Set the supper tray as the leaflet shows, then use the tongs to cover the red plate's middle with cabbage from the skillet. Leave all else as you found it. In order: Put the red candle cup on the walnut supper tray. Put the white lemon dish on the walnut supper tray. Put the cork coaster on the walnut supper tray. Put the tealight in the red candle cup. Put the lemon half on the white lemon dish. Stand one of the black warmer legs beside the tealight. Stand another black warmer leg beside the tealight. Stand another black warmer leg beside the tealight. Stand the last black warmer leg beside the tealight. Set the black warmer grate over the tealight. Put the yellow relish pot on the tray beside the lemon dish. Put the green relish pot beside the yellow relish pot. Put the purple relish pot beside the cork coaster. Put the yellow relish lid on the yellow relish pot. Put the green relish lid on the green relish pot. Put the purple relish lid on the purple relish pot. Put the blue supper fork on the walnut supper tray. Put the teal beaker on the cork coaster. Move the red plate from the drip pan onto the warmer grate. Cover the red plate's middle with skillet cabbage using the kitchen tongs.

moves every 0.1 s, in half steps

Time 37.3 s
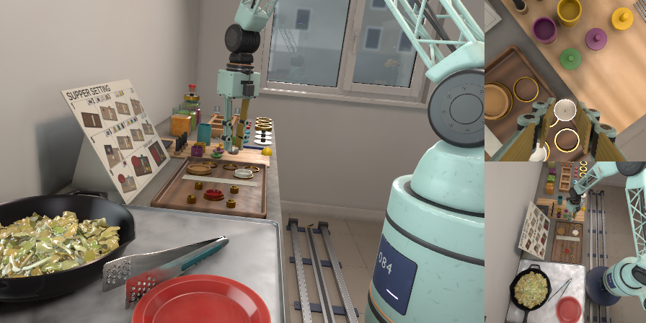C516 R498575555500600502576499565036e542393506

R486500390
R485500392
R485500392
R486500390
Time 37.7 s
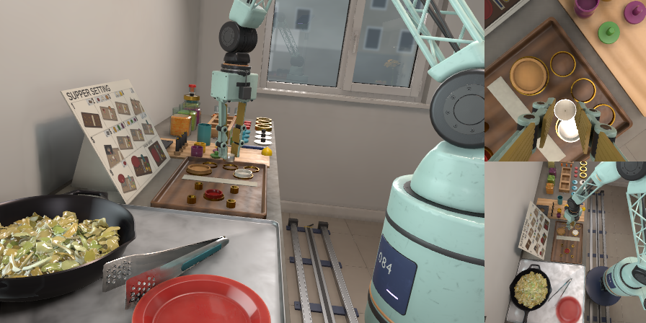C516 R495575532500600502576499565036e538388493

R486500390
R485500392
R485500392
R485500392
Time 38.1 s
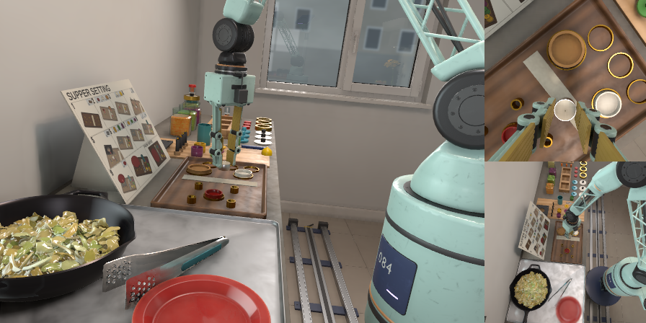C516 R492575509500600502576499565036e534384480

R485500392
R485502392
R486508400
R487512413
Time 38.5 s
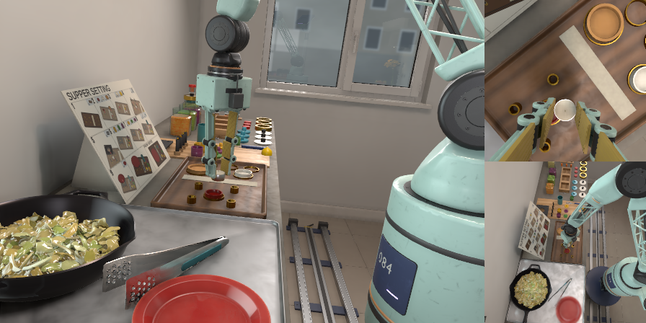C516 R490575487500600502576499565036e529381467

R490514437
R495516462
R499514484
R498508496
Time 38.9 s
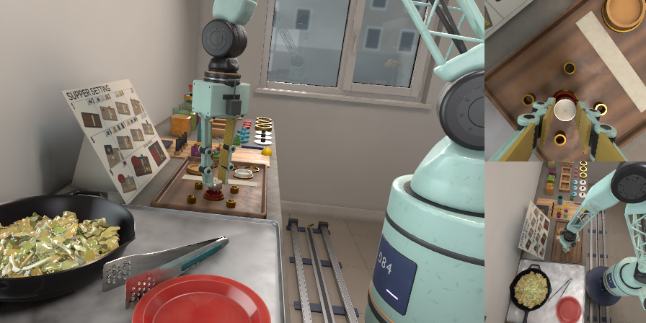C516 R489578480500600500576500565036e526382463

hold
hold
hold
R500510500
R498520499
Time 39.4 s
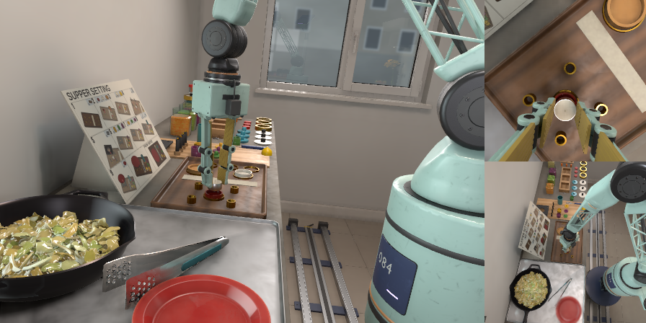C516 R489579480500600500576500565036e525383463

R497526501
R500522500
R500514500
R500506500500500500510
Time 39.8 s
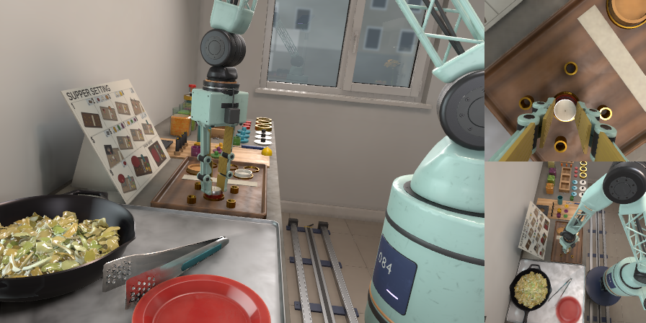C516 R488583480500600500576500565036e521386465

R500502500500500500509
hold
hold
R500496500
